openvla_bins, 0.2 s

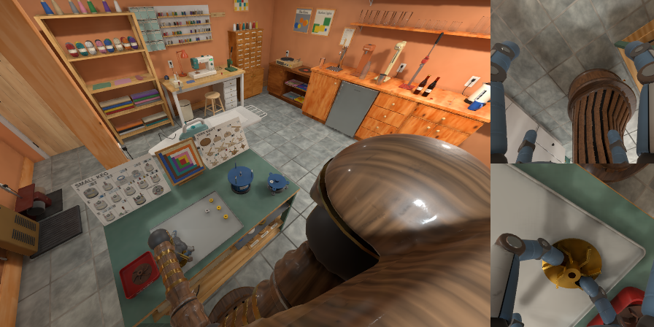R -351 508 874, 0 70 72, -91 29 -28, 41, tips 0 -31 163, 145 0 158, 0 30 163, -146 0 157. L -465 928 387, -1 70 72, -76 -47 45, 195, tips 0 110 179, 110 0 179, 0 -110 179, -110 0 179. Base. Head -36 46. Camera 1792, 0 -70 -72

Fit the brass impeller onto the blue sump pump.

128 128 128 128 128 128 42 128 132 128 128 128 128 128 123 128 128 128 128 128 128 128 128 128 128 255 128 128 128 128 128 128 128 128 128 128 128 128 128 128 128 128 128
